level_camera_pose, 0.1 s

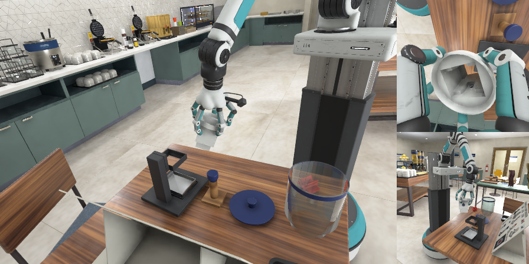R 11 364 708, -9 98 19, -99 -6 -13, 93, tips 0 -59 146, 47 -13 146, 34 44 146, -29 39 145, -59 -19 146. Base. Camera 1347, -5 48 87, 100 10 0
R503591427491598519401494487093t500500500i500500500m500500500r500500500l500500500 B500500500

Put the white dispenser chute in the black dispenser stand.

R501589426493598517400492503079t500528494i464491488m467489492r520474490l542513490
